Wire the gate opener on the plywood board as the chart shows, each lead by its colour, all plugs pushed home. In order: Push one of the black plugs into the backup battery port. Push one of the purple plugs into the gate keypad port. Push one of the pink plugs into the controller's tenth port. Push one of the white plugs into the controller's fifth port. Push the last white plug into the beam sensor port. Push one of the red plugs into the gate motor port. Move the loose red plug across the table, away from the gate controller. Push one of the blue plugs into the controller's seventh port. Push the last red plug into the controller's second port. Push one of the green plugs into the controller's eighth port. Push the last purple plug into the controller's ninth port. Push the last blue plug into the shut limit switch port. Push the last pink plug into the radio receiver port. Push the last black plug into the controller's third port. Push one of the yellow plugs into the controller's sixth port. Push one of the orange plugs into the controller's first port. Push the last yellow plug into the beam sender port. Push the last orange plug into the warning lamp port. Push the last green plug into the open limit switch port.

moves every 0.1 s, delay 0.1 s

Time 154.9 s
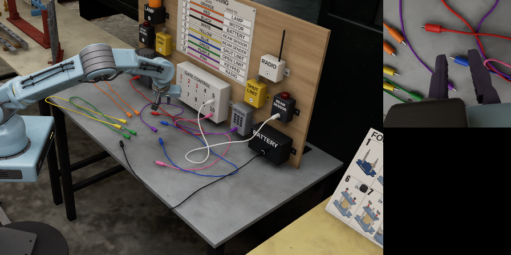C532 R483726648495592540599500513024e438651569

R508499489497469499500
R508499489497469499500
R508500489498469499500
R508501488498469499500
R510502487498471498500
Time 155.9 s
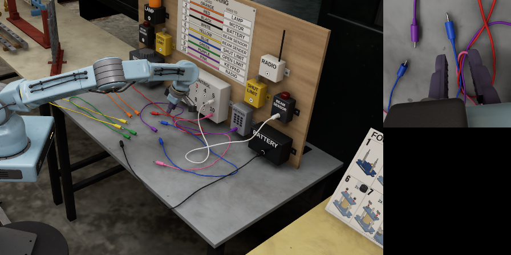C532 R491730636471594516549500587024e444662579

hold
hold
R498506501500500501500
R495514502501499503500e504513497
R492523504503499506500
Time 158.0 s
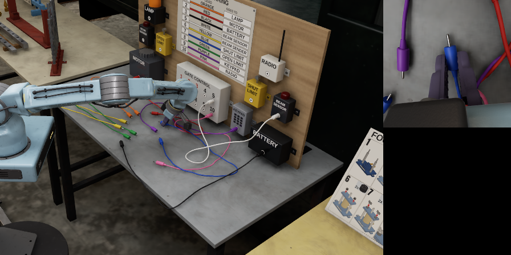C532 R485746639462590521548499588012e447674577

R501494499
R504485499499501500500
R508475501499510500500
R510471503500520500500
R510474504500526500500
R508481506500530500500e495486483
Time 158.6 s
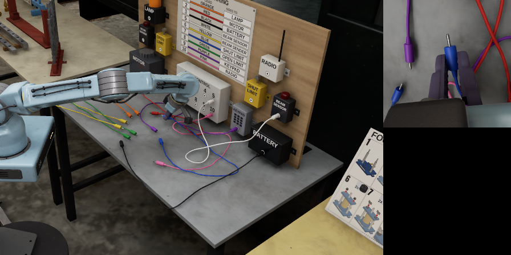C532 R489735640467590528565500576012e445667575

R508484507500532499500e495486483
R508484507500531499500
R508484508500531500500
R509486509500532500500
R509487509500532500500
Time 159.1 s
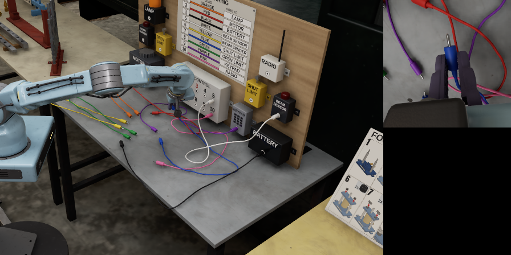C532 R493726644488590542596500527012e441657569

R508486510500532500500
R508487510500531500500
R508488510499531499500
R508489511499531499500
R508489512500532500500
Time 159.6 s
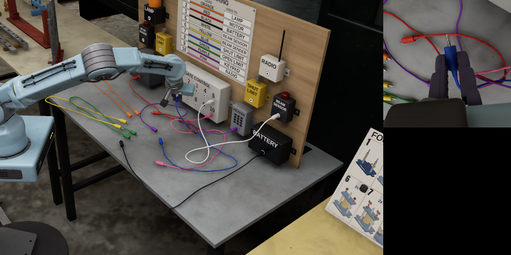C532 R498719649515590541595500467012e435643577

R510492512500532500500e488481531
R510497514499530500500
R511513516499522500500
R511527517500514500500
R507528511500507500500
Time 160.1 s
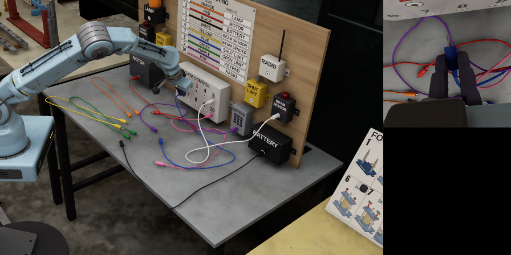C532 R504720657532590529567500426012e433641595

R503520505
R501509500
R500504500
hold
hold
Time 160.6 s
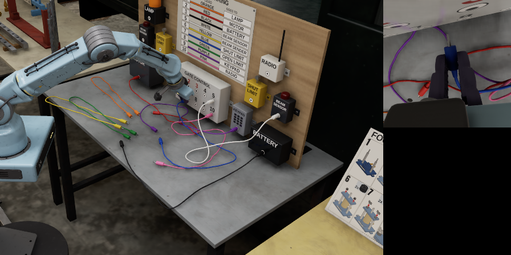C532 R505728659534590528564500423012e434644597

R500501500
R498503503
R496505506501500499500
R494508511502500498500
R494509513502500497500
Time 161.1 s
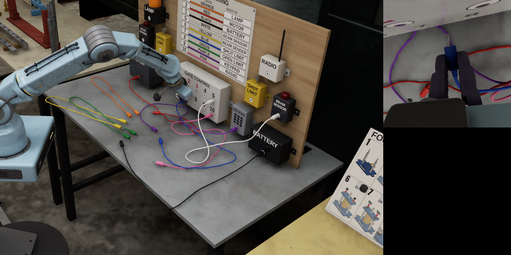C532 R504729661535589529564500423012e434644599

R495509512
R497506509
R502503507
R505501506
R506500505
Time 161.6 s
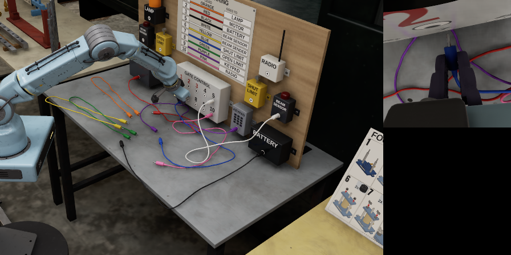C532 R503733666536588530564499423012e434646603

R506500505
R507500506
R508500507
R508500507
R508501507501500499500
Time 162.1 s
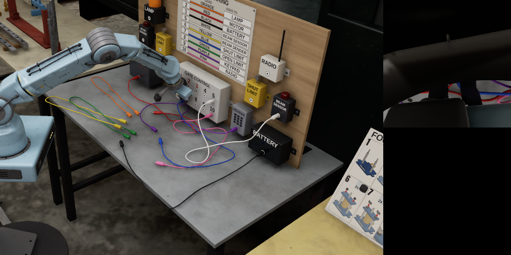C532 R506733668536589529564500423012e435649605

R503500503
R500500500
hold
hold
R500500500500500500512
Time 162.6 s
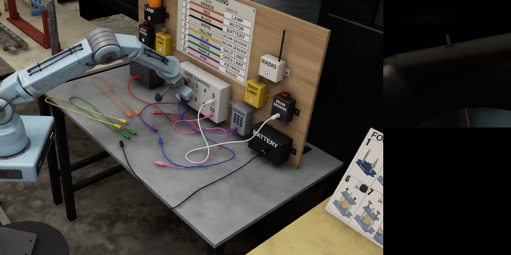C532 R506733669536588530564500423012e435649605

hold
hold
hold
R499499499
R495494497
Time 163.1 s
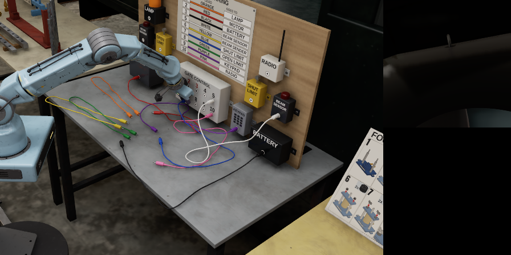C532 R506733669536588530564500423024e435649605

R489487493500499500500
R479482486500493500500
R471483480499485501500
R472489480499477501500
R475495483499471502500
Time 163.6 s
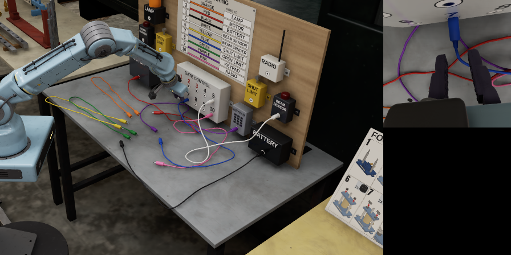C532 R496725662531589534575499434024e432639591

R478498485498469502500
R479499485498468501500e511516460
R479499485498468501500
R479500484498469502500
R478500484499469501500
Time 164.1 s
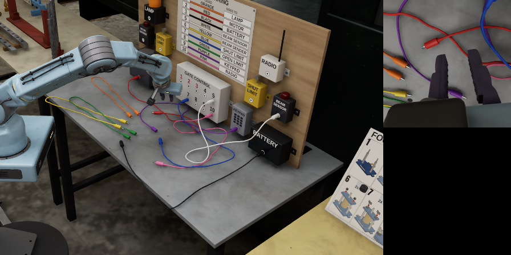C532 R483724654506591541599499487024e436645572

R480500483499469500500
R480499483498469500500
R481499485498469500500
R490499491498469500500
R501498500498470500500
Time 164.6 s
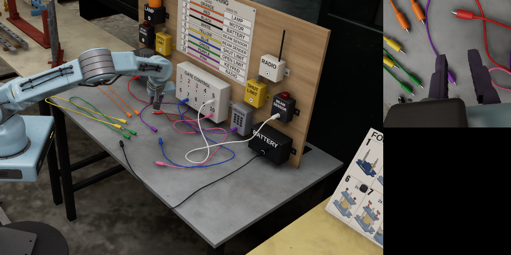C532 R472724645483592535589499545024e437650566

R510499508498470499500
R515500512498469499506
R518501514499469499500
R517501516499469498500
R517505517499471498500
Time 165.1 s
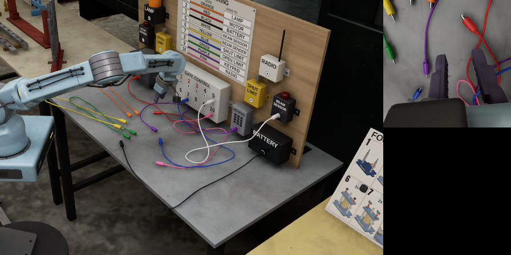C532 R479724650470594517550500587030e442658585

R517511517499475498500
R511515513500484499500
R502514507500493499500e503514510
R499508502
R499503501
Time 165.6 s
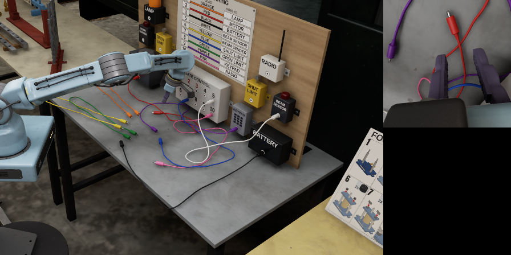C532 R485729657468595506520500598030e444666597

hold
hold
R497506500500501502497
R494514500501502504500
R490523501502504506500
